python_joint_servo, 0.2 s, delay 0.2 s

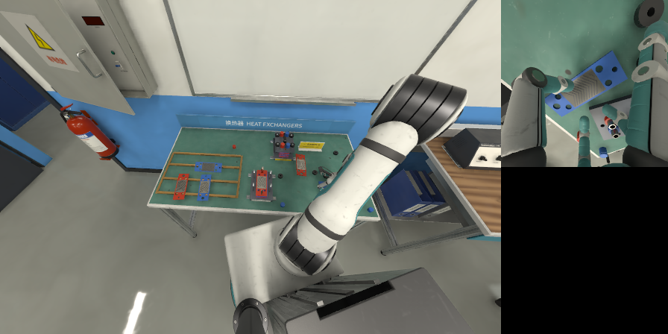R joints 57 31 126 0 24 52, 283 -347 37, 0 0 -100, -34 -94 0, 61, tips 0 -39 140, 112 -36 130, 23 31 140, -23 31 140, -113 -37 129. Torso joints 692. Base. Camera 11 165 829, 56 -16 -82, -27 -96 0
arm.servo_j([1.000, 0.536, 2.190, -0.002, 0.417, 0.915])
arm.gripper.move(0.061)
arm.move_thumb(0.000, -0.039, 0.140)
arm.move_index(0.112, -0.036, 0.130)
arm.move_middle(0.023, 0.031, 0.140)
arm.move_ring(-0.023, 0.031, 0.140)
arm.move_little(-0.113, -0.037, 0.129)
torso.move(0.692)
base.move(0.000, 0.000, 0.000)

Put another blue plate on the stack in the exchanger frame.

arm.servo_j([0.998, 0.552, 2.189, -0.002, 0.401, 0.917])
arm.move_thumb(0.000, -0.038, 0.140)
arm.move_index(0.114, -0.037, 0.128)
arm.move_middle(0.022, 0.031, 0.140)
